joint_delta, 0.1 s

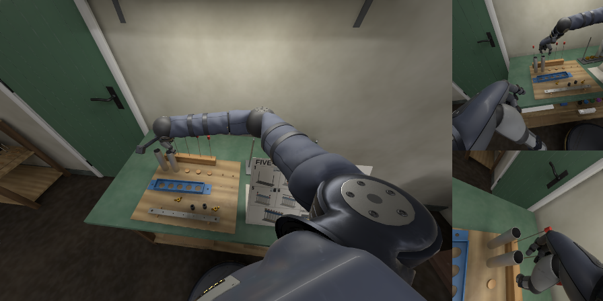R joints 76 26 -87 83 43 -69 49, 658 -109 187, 4 -21 -98, 98 20 -1, 26, tips 15 19 124, 15 75 125, 6 44 74, -10 41 66, -22 39 59. L joints 2 65 21 111 107 -86 1, 401 341 332, -25 -43 -87, -87 50 0, 72, tips 15 12 123, 16 -105 124, 6 -43 74, -10 -40 66, -22 -39 60. Torso joints 760. Base. Head -35 47. Camera 116 -45 691, 56 -39 -73, -57 -82 0

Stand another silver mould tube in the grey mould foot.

R485481493453495558460501t500500500i500500500m500500499l500500500 L500500501501501500501499t500500500i500500500m500500500r500500500l500500500 B500500500
